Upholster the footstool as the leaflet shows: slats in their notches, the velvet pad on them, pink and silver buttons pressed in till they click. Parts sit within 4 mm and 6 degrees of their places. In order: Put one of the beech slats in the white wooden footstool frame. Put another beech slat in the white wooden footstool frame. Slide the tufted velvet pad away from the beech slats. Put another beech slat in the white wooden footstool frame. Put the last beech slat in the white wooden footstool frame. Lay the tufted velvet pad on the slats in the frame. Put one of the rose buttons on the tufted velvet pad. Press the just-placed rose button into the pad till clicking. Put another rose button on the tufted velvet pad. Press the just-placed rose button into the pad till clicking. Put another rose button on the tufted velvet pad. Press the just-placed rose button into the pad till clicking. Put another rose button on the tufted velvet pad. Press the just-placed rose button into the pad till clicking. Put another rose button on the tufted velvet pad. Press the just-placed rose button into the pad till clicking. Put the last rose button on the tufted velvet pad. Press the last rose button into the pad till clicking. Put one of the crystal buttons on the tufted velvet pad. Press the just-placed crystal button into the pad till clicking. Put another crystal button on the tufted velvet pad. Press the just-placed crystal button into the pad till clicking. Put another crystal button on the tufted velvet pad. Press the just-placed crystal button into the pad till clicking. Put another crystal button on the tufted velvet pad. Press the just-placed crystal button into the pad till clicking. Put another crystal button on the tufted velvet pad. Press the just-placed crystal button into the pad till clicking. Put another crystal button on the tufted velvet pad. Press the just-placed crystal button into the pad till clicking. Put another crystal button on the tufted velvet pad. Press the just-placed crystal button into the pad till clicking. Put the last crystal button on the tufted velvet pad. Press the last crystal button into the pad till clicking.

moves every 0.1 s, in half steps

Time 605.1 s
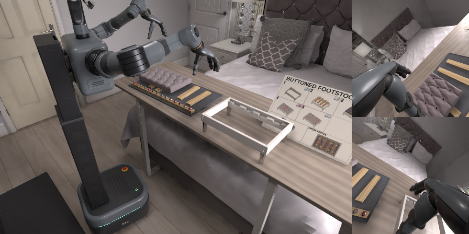C534 R529612525500600500585500553096t517487622i529606624m506607625r482607621e459565434 L461595627499600500415500447096t517513622i529394623m506393625r482393621e371592654

hold
B501500506
B503500520
R501500503 L499500502 B506500539
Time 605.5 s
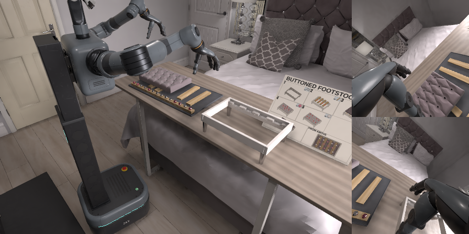C534 R530612530500600501583499556096t517487622i529606624m506607625r482607621e462565436 L458595630499600500417500444096t517513622i529394623m506393625r482393621e369592654

B508500553
R499500509 L499502509 B509501560
B509501558
B508500548
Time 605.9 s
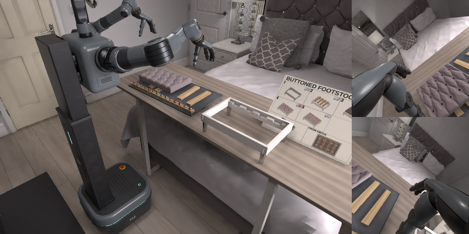C534 R529612562500600500572500570096t517487622i529606623m506607625r482607621e479566456 L441595648499600500428499430096t517513622i529394623m506393625r482393621e349592654

L499498494 B505500532
B502500514
R501500491 L503498492
hold
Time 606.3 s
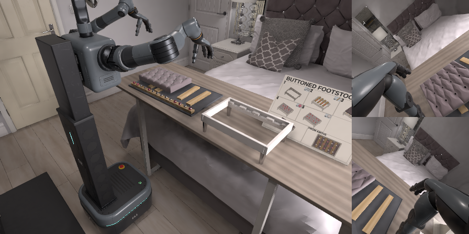C534 R528612569500600500569500573096t517487622i529606623m506607625r482607621e484565463 L436595651500600500431500427096t517513622i529394623m506393625r482393621e342592654

R501500498
hold
hold
hold
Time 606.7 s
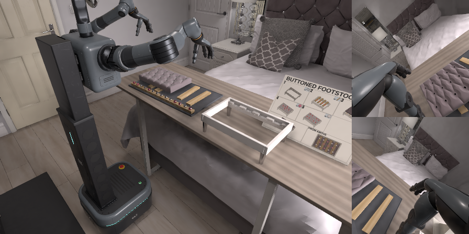C534 R529612568500600500569500572096t517487622i529606623m506607625r482607621e483565463 L437595650499600500431500428096t517513622i529394623m506393625r482393621e343592654

hold
hold
R500508500e500508500 L500508500e500508500
R500524500e500524500 L500524500e500524500
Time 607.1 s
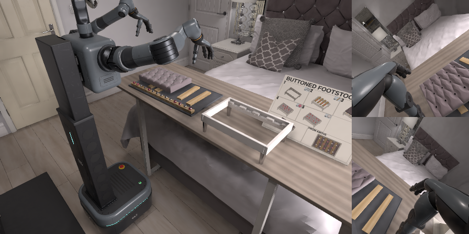C534 R529613568500600500569500572096t517487622i529606623m506607625r482607621e484566463 L437596650499600500431500428096t517513622i529394623m506393625r482393621e343592654

R500538500e500538500 L499538502e500538500
R500548500e500542500 L500548500e498544499
R500550500e500542500 L500550500e497544501
R500546500e500542500 L500546500e498544499
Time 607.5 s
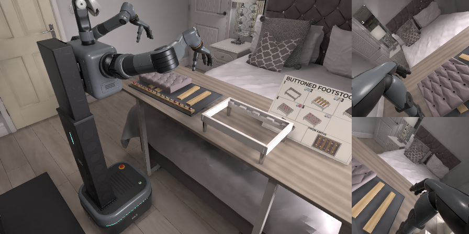C534 R529624568500600500569500572096t517487622i529606623m506607625r482607621e484575463 L437607650499600500431500428096t517513622i529394623m506393625r482393621e342602654

R500540500e500540500 L500542500e500542500
R500538500e500540500 L500538500e500540500
R500534500e500540500 L500532500e502536501
R500520500e500532500 L500520500e504526500
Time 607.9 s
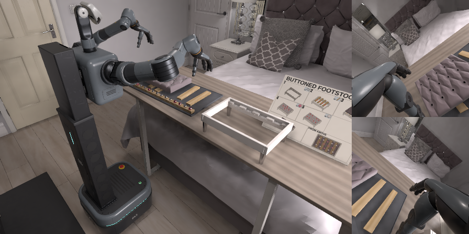C534 R529632568500600500569500572096t517487622i529606623m506607625r482607621e484584463 L437615650499600500431500428096t517513622i529394623m506393625r482393621e343611654

hold
hold
L498498499
hold
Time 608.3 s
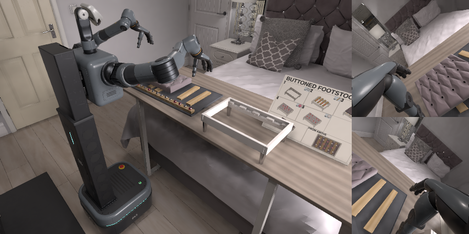C534 R529632568500600500569500572096t517487622i529606623m506607625r482607621e484585463 L437615650500600500431500428096t517513622i529394623m506393625r482393621e343612654

hold
R501516510t500505501i499495501m500494500r500495500
R501532520500504500500t500511502i499489501m500489500r501489500
R503536521500516500500t500511501i499489501m500488500r501488500
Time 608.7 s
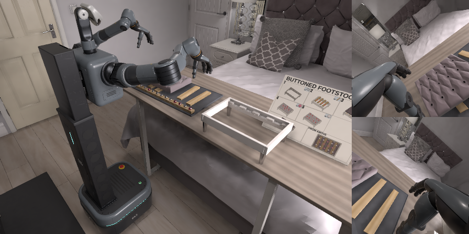C534 R529636570500600500571500570086t517495624i528597625m506599625r483599621e486589464 L437615650499600500431500428096t517513622i529394623m506393625r482393621e343612654

R504532519502528501500t500512500i499488500m500488500r501489500
R501530517503534499500t500511500i499488500m500488500r501488500
R501528517503536499500t500512500i499489500m500488500r501488500
R502526516503536499500t500507500i500498500m500498500r501493500
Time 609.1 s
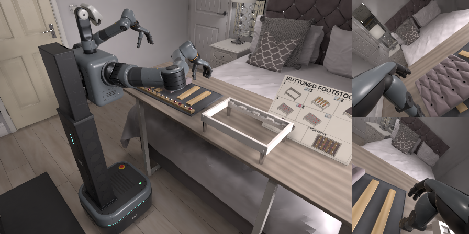C534 R530643574500600502587499549058t517509624i527583625m506584625r484584621e492597469 L437615650499600500431500428096t517513622i529394623m506393625r482393621e343612654

R503524514501536498500t501520498i499491499m500495499r500496500
R500522514501536498500t500502500i500498500m500497500
R500522514503536499500t500512499i499491500m500493500e519532536
R501522513502536501500t499493500i500502500m500499500e518528538
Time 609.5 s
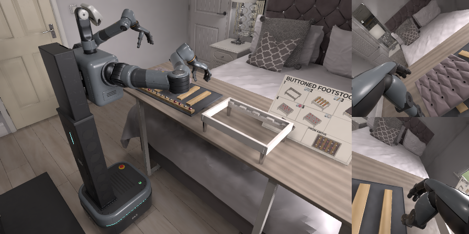C534 R530648577501600504597498523042t517520623i526577625m506580624r484582621e497605477 L437615650499600500431500428096t517513622i529394623m506393625r482393621e343612654

R502520511502536501500e517530540
R501520513501536498500e515532543
R501522513501538498500e515530548
R501520513502538501500
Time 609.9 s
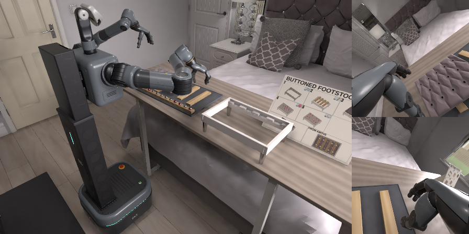C534 R530653580502600505600498494052t516513623i527581624m506581624r484582621e500612486 L437615650499600500431500428096t517513622i529394623m506393625r482393621e343612654

R502520511502536501500
R502520511501536498500
R502520511501536498500
R501522513502536501500
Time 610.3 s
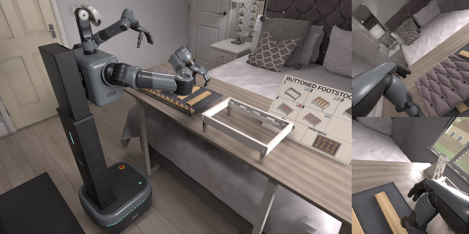C534 R531657583503600505594499467052t516513623i527581624m506581624r484582621e502618496 L437615650499600500431500428096t517513622i529394623m506393625r482393621e343612654

R501522513502536501500e502510544
R500524512503536499500e503490535
R501524510503536499500e504482538
R501524510502536501500e502488537
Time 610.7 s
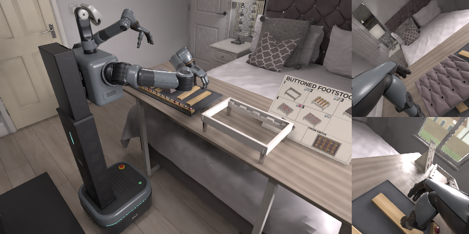C534 R531663585505600506581500442052t516513623i527581624m506581624r484582621e502617505 L437615650499600500431500428096t517513622i529394623m506393625r482393621e343612654

R502528511502532501500e500492536
R502540511500518500500e500492526
R502546508500506500500e500494512
R501530503e500500504
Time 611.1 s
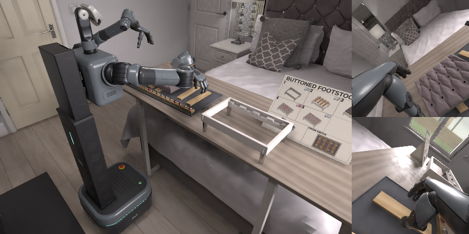C534 R531671588505600506574500432052t516513623i527581624m506581624r484582621e502616511 L437615650499600500431500428096t517513622i529394623m506393625r482393621e343612654

R498510499
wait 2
R500500500
hold
R500502500
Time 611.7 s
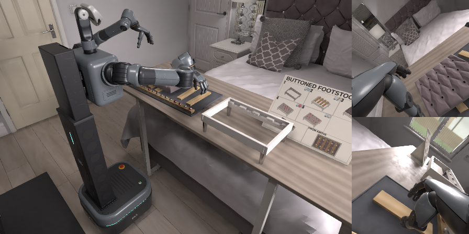C534 R531672587505600506574500432052t516513623i527581624m506581624r484582621e502616511 L437615650499600500431500428096t517513622i529394623m506393625r482393621e343612654

R499514497
R500528493
R501540491500502500500
R500546493
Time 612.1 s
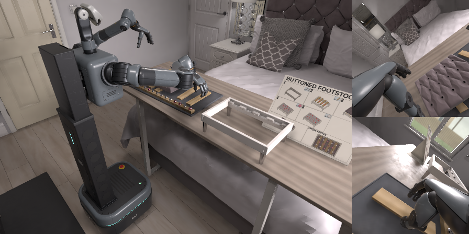C534 R531677586505600506573500432052t516513623i527581624m506581624r484582621e502619510 L437615650499600500431500428096t517513622i529394623m506393625r482393621e343612654

R499538497
R501528498
R498516499
hold
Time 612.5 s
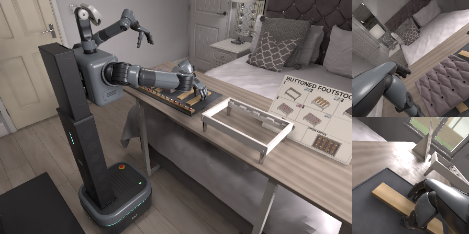C534 R531684586505600505573500432052t516513623i527581624m506581624r484582621e502621511 L437615650499600500431500428096t517513622i529394623m506393625r482393621e343612654

Rt500500501m500500501
hold
Rt500504500i500497500m500498501r500497500
Rt500509500i499492500m500492500r501492500
R500504500t500512500i499488500m500488500r501488500
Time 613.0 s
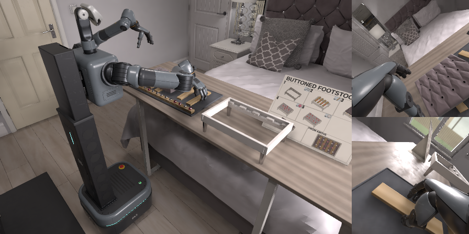C534 R532683586506600505573499432043t516518624i526576625m506580625r485576621e502621511 L437615650499600500431500428096t517513622i529394623m506393625r482393621e343612654

Ri499490500m500488500r501493500
Rt500499500i500501500m500496500r500496500
Rt502515496i499493498m500501499r500497499
Rt503531490i499484495m500497498r500495499
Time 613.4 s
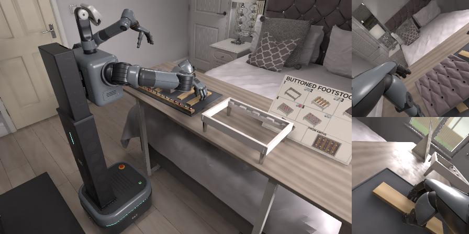C534 R532684585506600505573500432036t517521623i526573624m506575624r485573621e502621511 L437615650499600500431500428096t517513622i529394623m506393625r482393621e343612654

Rt505541484i498477493m500492497r500493498
Rm500491498
Rt505539484i498474492m500489497
R500498500m500490498
R500486500
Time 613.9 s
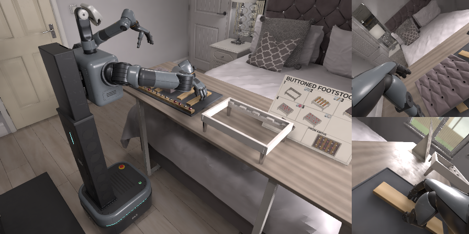C534 R531683586505600505573500432033t516523623i526573624m506573624r485573621e502621511 L437615650499600500431500428096t517513622i529394623m506393625r482393621e343612654

R500468500t505538485i498476493
R503446492t504536487m500491498r500493499e505472489
R509430482t504533488i498478494m500492498r500494499e506462480
R522430459t503531489i498479494m500493498e504462457
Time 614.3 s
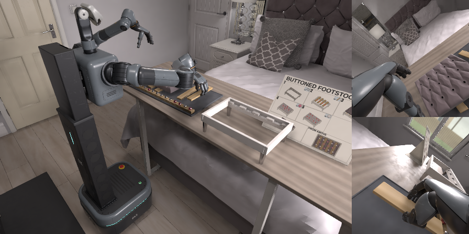C534 R533671583505600506573500432034t516523623i526573625m506573624r485573621e502616508 L437615650499600500431500428096t517513622i529394623m506393625r482393621e343612654

R533438434t503529490i498481495m500494498e501462436
R542448420498500499500t503528491e497458427 L501500498
R544452417i499482496
R543454418496502500500i499481495
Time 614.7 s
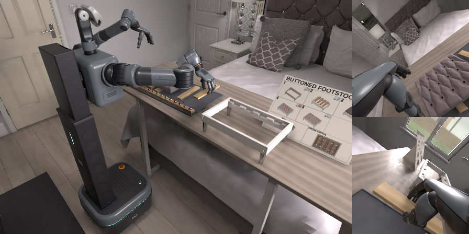C534 R542659565506600505573499432034t516522623i526573625m506573624r485573621e502607492 L437615650499600500431500428096t517513622i529394623m506393625r482393621e343613654

R543458418
R544464417497500498500t503530491
R547468413495500497500
R546476411494502498500t503531490i498480495
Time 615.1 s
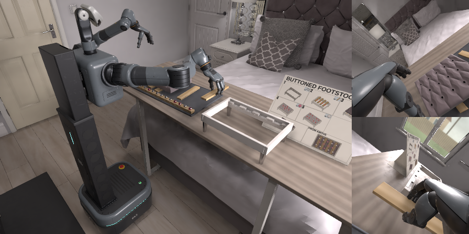C534 R552652546507600502573496431034t516522623i526573625m506573624r485573621e497600479 L437615650499600500431500428096t517513622i529394623m506393625r482393621e343612654

R548482412495502497500e472464451
R549486410495502497500
R549486410495502497500
R547490409495502497500
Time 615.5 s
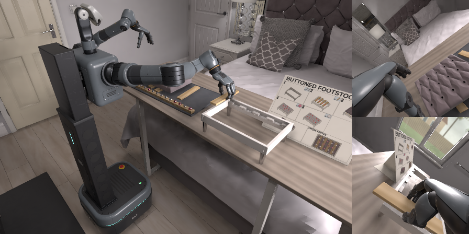C534 R563649526509600498572492431034t516522623i526572625m506573624r485573621e491593469 L437615650499600500431500428096t517513622i529394623m506393625r482393621e343612654

R547490409495502497500
R549490410495502497500
R549490410495502497500
R548490412495502497500
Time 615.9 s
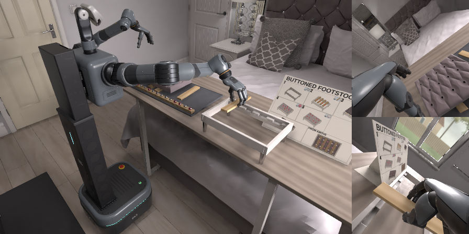C534 R574647506511599494571488430034t516522623i526572625m506573624r485573621e485589463 L437615650499600500431500428096t517513622i529394623m506393625r482393621e343612654

R549490413495500497500
R555492412495500497500
R558494414497502498500
R563498417497502498500
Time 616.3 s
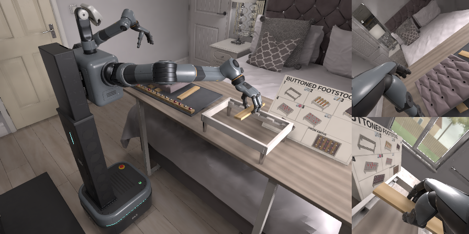C534 R586646486512599491570485430034t516522623i526572625m506573624r485573621e484588461 L437615650500600500431500428096t517513622i529394623m506393625r482393621e343612654

R568500425498500496500
R567506429498500496500
R563510436t504530491m500494499
R547522454
